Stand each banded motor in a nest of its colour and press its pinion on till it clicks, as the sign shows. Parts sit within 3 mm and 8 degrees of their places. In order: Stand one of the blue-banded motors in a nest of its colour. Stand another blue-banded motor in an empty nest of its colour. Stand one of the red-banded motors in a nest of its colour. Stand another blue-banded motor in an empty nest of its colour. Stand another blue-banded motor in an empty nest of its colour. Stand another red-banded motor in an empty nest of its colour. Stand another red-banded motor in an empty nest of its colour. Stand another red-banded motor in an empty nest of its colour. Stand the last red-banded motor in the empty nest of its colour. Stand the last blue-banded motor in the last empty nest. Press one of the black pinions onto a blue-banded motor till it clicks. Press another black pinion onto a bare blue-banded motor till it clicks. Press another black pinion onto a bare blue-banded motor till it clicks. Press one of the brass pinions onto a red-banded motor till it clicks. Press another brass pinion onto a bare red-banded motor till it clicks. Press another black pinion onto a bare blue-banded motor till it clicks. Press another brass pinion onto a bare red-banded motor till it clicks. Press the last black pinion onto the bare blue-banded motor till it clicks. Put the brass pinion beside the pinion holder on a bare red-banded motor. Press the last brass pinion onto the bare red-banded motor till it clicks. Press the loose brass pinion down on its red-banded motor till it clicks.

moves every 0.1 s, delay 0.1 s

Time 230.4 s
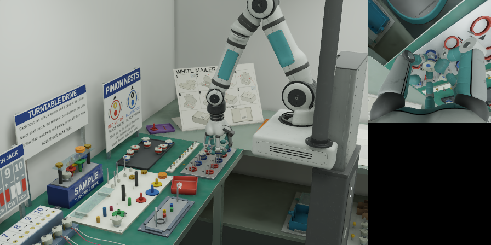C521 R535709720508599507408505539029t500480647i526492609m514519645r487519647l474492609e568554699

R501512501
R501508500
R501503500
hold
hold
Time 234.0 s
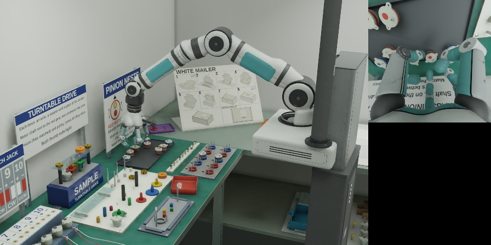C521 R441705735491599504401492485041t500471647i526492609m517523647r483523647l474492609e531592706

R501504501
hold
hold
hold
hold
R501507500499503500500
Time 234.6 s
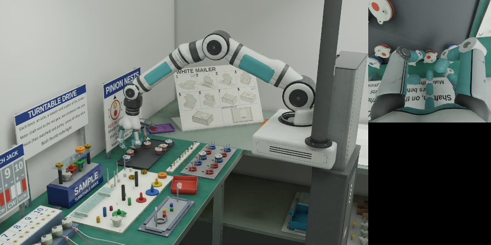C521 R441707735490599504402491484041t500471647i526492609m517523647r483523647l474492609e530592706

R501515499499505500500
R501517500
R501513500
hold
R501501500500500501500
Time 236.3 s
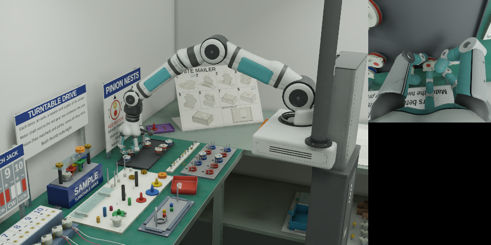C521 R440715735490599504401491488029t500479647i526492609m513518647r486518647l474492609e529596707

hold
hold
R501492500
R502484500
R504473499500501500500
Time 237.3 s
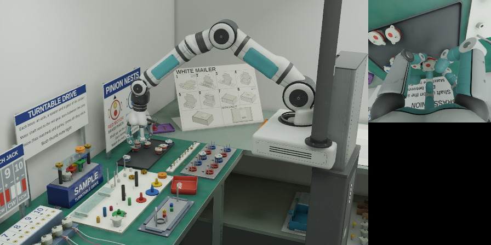C521 R454700727490599506401490502028t500479646i526492609m514517646r487518647l474492609e539577701

R550499474500512499500
R550499474499513499500
R550499473499513500500
R550499473500512500500
R550499474500512499500
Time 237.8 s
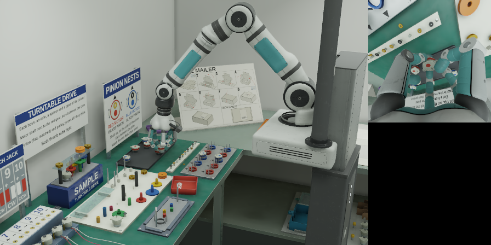C521 R480700714491599508404490525028t500479646i526492609m514517646r487518647l474492609e553562694

R549499474499512499500
R547500475499513500500
R544500477500512500500
R535504482500511499500
R525508487500509499500
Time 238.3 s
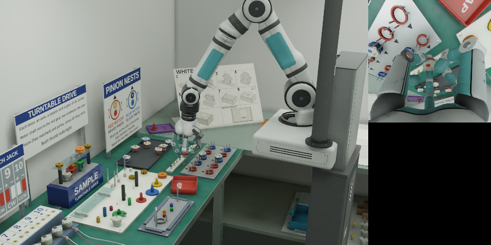C521 R504701701493599509411490545028t500479646i526492609m514517646r487518647l474492609e564554688

R514510493
R505508498499501500500
R501505501
hold
R501499500
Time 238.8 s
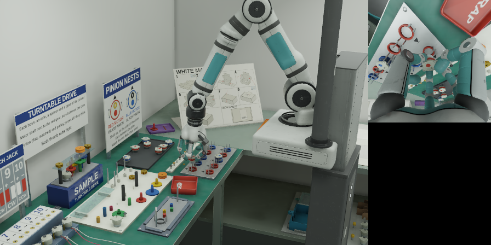C521 R507705700494599509413491549028t500479646i526492609m514517646r487518647l474492609e562555688

hold
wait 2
R502505500
R502511500
R502515500
R501515500
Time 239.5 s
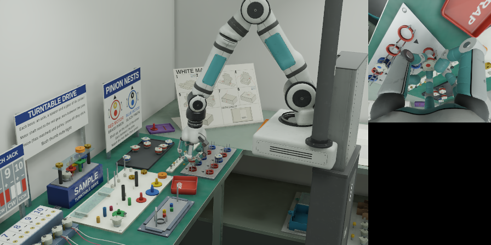C521 R507708699494599509413491549028t500479646i526492609m514517646r487518647l474492609e559557688

R501512500
R501508500
hold
hold
hold
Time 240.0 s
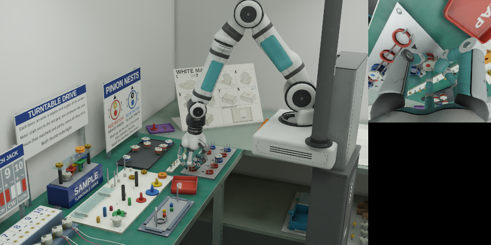C521 R507713699494599509413491549028t500479646i526492609m514517646r487518647l474492609e556559688

hold
Rt500490500m505506499r495506499
Rt500488499
Rt500489498m504506499r496506499
Rt500496500m502504501r497505501
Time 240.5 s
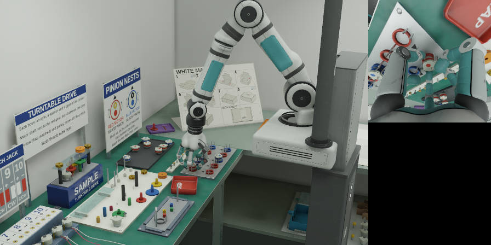C521 R507713699494599509413491549043t500468645i526492609m518522645r483522645l474492609e556559688

Rt500502501m500501501r500501501
Rt500504502m499500501
hold
hold
Rt500501500
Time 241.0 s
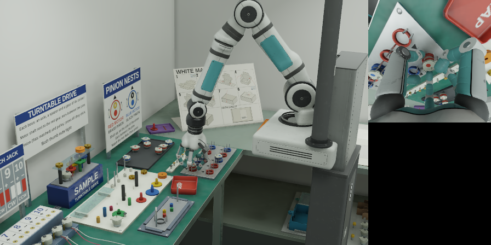C521 R507713699494599509413491549042t500471647i526492609m517523646r483523646l474492609e556559688

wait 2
R501493500
R500485502
R498477508500499500500
R495473517499497500500
R489480532499495499500
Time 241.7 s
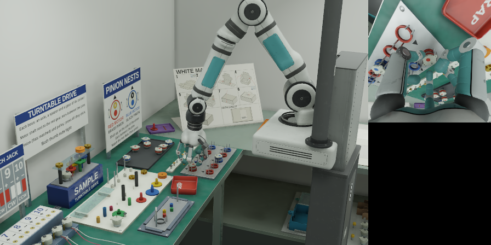C521 R506706701494599509413491548042t500471647i526492609m517523646r483523646l474492609e562556689

R484490546499494498500
R480497553498493498500
R480499554498493499500
R480499553499493499500
R481499553499493499500
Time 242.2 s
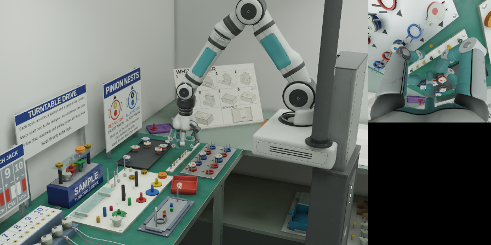C521 R496702726496600504407495538042t500471647i526492609m517523646r483523646l474492609e557561702

R481499553499493499500
R481499553499494499500
R481499551499493499500
R482500547499493499500
R486505538499494499500
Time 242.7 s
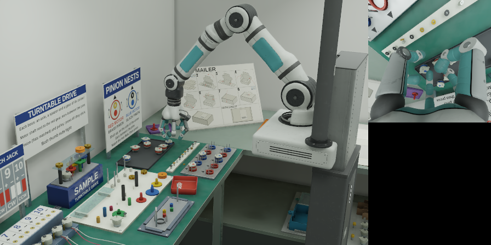C521 R485702754498600501403498525042t500471647i526492609m517523646r483523646l474492609e550572716

R491511527500495499500
R496512514500497499500
R499509504
R501505499
R501501499
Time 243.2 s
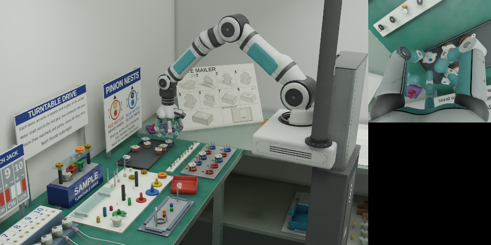C521 R481707763500600500402501519042t500471647i526492609m517523646r483523646l474492609e546579721

hold
hold
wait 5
R501507500
R501515500500501500500
R502517501
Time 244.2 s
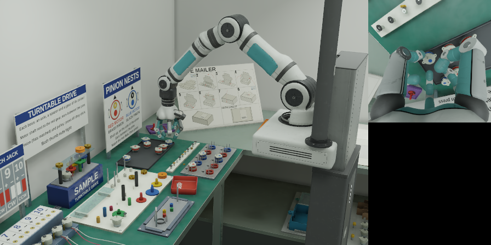C521 R481710763500600500402500520042t500471647i526492609m517523646r483523646l474492609e545581722

R502513500
R501506500
R501502500
hold
hold
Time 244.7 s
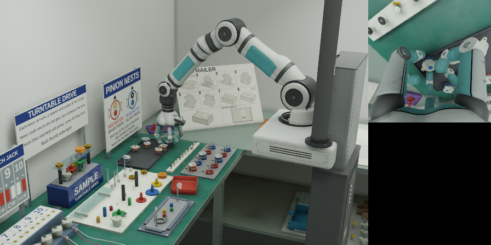C521 R481715763500600500402500520042t500471647i526492609m517523646r483523646l474492609e544583722

Rt500508500m496495500r504495500
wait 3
Rt500503499m499498500r502498500
Rt500504499m498497500r502497500
Rt500505498m497496500r503495500
Rt500505498m496496499r503495499
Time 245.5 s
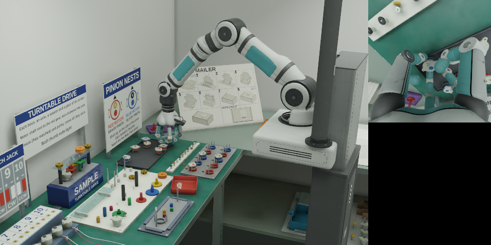C521 R481715763500600500402500520030t500479647i526492609m514519647r486519647l474492609e544583722

Rt500506497m496495498r504494498
Rm496495497r504494496
hold
hold
R501492500
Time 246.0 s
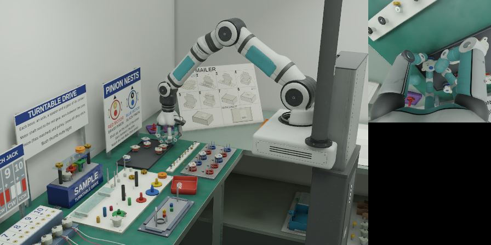C521 R481715763500600500402500520028t500479647i526492609m513518647r487518647l474492609e544583722

R501484500500501501500
R502476500500503501500
R504473499500507500500
R510475498500515500500
R517480496500523500500
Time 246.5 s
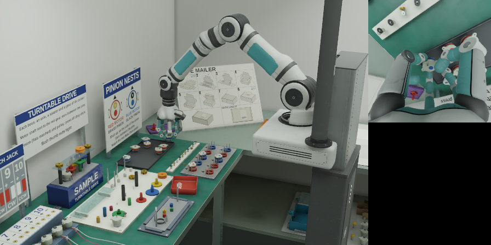C521 R482705763500600500404500528028t500479647i526492609m513518647r487518647l474492609e549576720

R522487495500531500500
R525493494500537500500
R527497494499539500500
R527498494499539500500
R527499494500539499500
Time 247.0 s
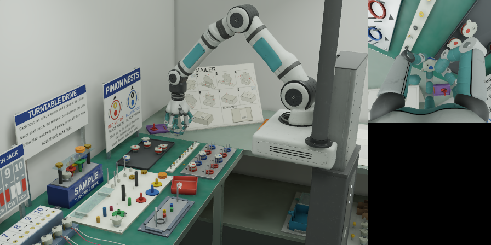C521 R494700760500600500438500579028t500479647i526492609m513518647r487518647l474492609e557567717

R527499493500539499500
R527499493500540500500
R527499493500540500500
R526499494500539500500
R527499494500539500500
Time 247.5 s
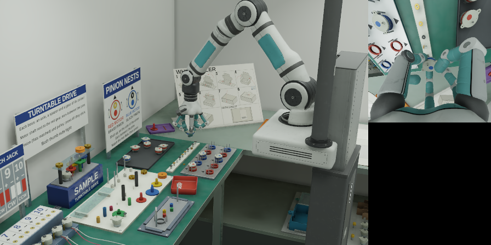C521 R508700757500600500507500600028t500479647i526492609m513518647r487518647l474492609e563562715

R527500494500540500500
R527500493500540500500
R527499494500540500500
R527499494500539500500
R526499494500539500500
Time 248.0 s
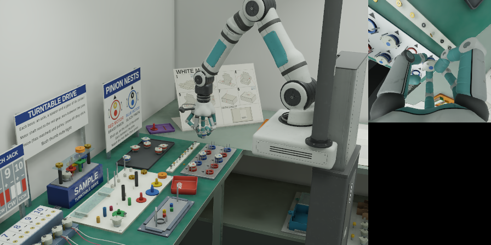C521 R522700754500600500572500570028t500479647i526492609m513518647r487518647l474492609e571557713

R527499493500539500500
R526499493500540500500
R527499493500540500500
R527499494500538500500
R526500494500536499500
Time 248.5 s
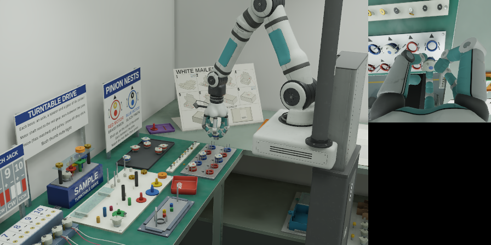C521 R536700751500600500600500504028t500479647i526492609m513518647r487518647l474492609e578553710

R524504494500530499500
R521507495500522500500
R513510497500513500500
R505510499
R501506500
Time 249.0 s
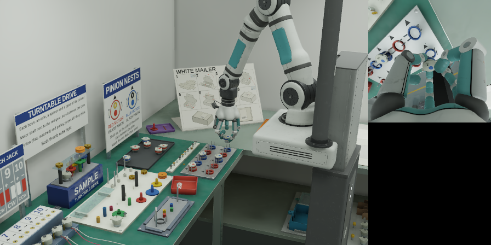C521 R546704748500600500593500463028t500479647i526492609m513518647r487518647l474492609e579553712

R500501500500500500500
hold
hold
hold
R501505500
R501511500
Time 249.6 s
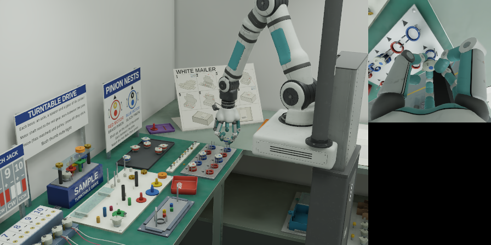C521 R546705748500600500593500463028t500479647i526492609m513518647r487518647l474492609e578554713

R501515500
R500516500
R501513500
R501508500
R501504500t500501500m500500499r500500499
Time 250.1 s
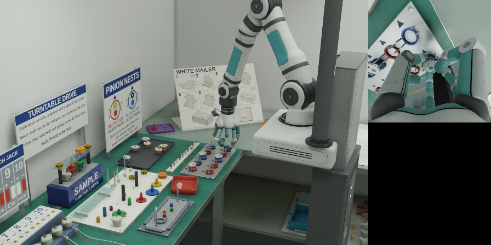C521 R546713749500600500593500463028t500479647i526492609m513518647r487518647l474492609e574557718

Rm500500498
Rt500503499m499500498r500501499
Rt500504498r501500499
Rt500493499m502503499r498504500
R501499499t500489498m505506499r496506500
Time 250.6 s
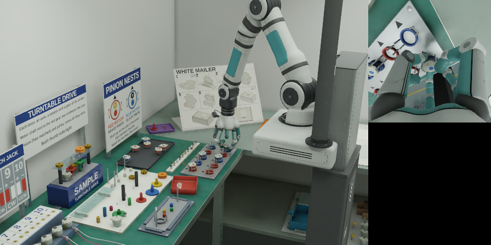C521 R546713749500600500593500463030t500479647i526492609m514520646r486520646l474492609e574558718

Rt500490497r495506500
Rt500493500m503503501r498502500
Rt500500502m500500501r500499500
Rt500502502
Rt500504501m499498501
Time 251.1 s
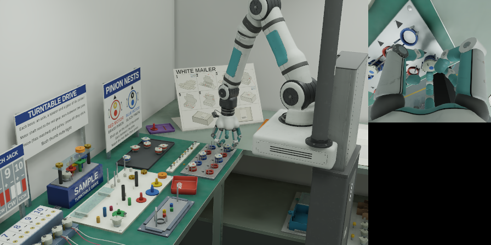C521 R546713748500600500593500463045t500468646i526492609m518524646r483524646l474492609e574558718

hold
hold
hold
R501493500
R500484500
